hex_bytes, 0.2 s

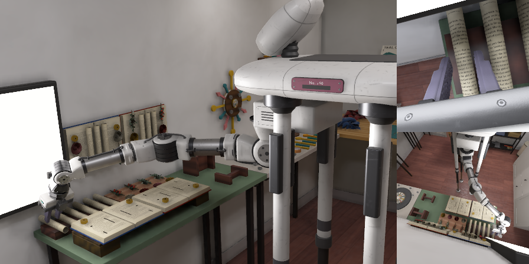R -564 653 1407, -38 87 32, 65 0 76, 31. Base. Camera 723, -1 25 97, 100 5 0

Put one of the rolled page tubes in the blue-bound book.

7A880089981181080DBFA800800800
